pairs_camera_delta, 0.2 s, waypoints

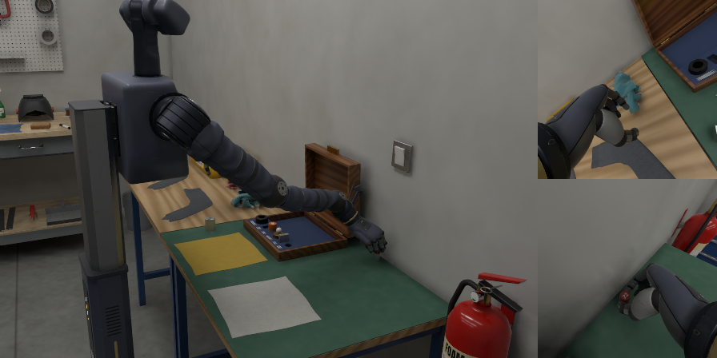R 363 231 1693, 32 74 59, 71 23 -67, 9, tips 15 29 125, 15 64 126, 6 43 74, -10 40 66, -22 39 60. L -212 -31 2013, -1 95 31, -88 14 -46, 26, tips 15 -19 124, 15 -75 125, 6 -44 74, -10 -40 66, -21 -39 60. Camera 1607, 1 -95 -31

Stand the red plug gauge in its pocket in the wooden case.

R: position x=+1 y=+0 z=-1 grip=-9 thumb thumb_x=+2 thumb_y=+16 thumb_z=-6 index index_x=+3 index_y=-14 index_z=-6 middle middle_x=+0 middle_y=+0 middle_z=-3 ring ring_x=+0 ring_y=+0 ring_z=-3 little little_x=+1 little_y=+0 little_z=-3 | L: position x=+0 y=+0 z=+0 grip=-1 thumb thumb_x=+0 thumb_y=-1 thumb_z=+0 index index_x=+0 index_y=-1 index_z=+0 middle middle_x=+0 middle_y=+0 middle_z=-1 ring ring_x=+0 ring_y=+0 ring_z=-1 little little_x=+0 little_y=+0 little_z=+0
